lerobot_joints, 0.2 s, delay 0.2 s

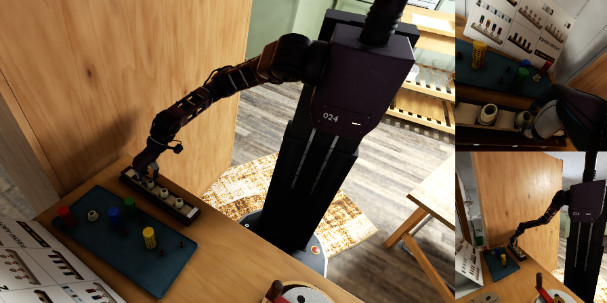R joints -40 39 36 106 42 -49 29, 284 -489 51, 10 13 -99, 79 -62 0, 11, tips 12 21 104, 13 51 106, 6 38 53, -8 35 47, -18 35 43. Torso joints 759. Base. Camera 742 -117 739, -70 -19 -69, -34 94 8
{"j1.pos": -40.2, "j2.pos": 38.9, "j3.pos": 36.4, "j4.pos": 105.9, "j5.pos": 42.4, "j6.pos": -49.0, "j7.pos": 28.7, "grip.pos": 14, "thumb_x.pos": 12.4, "thumb_y.pos": 20.6, "thumb_z.pos": 104.5, "index_x.pos": 13.2, "index_y.pos": 50.8, "index_z.pos": 105.7, "middle_x.pos": 5.8, "middle_y.pos": 38.4, "middle_z.pos": 52.6, "ring_x.pos": -8.2, "ring_y.pos": 35.3, "ring_z.pos": 47.4, "little_x.pos": -18.1, "little_y.pos": 34.9, "little_z.pos": 42.6, "t1.pos": 759.2, "forward.pos": 0.0, "left.pos": 0.0, "turn_left.pos": 0.0}

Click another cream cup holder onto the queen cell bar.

{"j1.pos": -40.5, "j2.pos": 38.6, "j3.pos": 37.7, "j4.pos": 106.3, "j5.pos": 43.8, "j6.pos": -49.2, "j7.pos": 29.4, "grip.pos": 45, "thumb_x.pos": 12.4, "thumb_y.pos": 5.9, "thumb_z.pos": 104.5, "index_x.pos": 13.2, "index_y.pos": 72.2, "index_z.pos": 104.6, "middle_x.pos": 5.3, "middle_y.pos": 36.6, "middle_z.pos": 58.3, "ring_x.pos": -8.2, "ring_y.pos": 34.2, "ring_z.pos": 52.2, "little_x.pos": -18.1, "little_y.pos": 33.4, "little_z.pos": 46.3, "t1.pos": 759.2, "forward.pos": 0.0, "left.pos": 0.0, "turn_left.pos": 0.0}
